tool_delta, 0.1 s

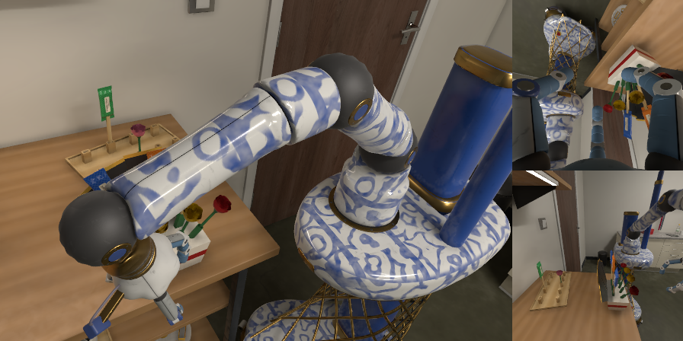R -74 546 386, 17 90 41, -53 -27 81, 73, tips 0 -45 147, 38 22 146, -39 22 147. Base. Camera 762, 8 62 78, 99 -12 0

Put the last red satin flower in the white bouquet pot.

done
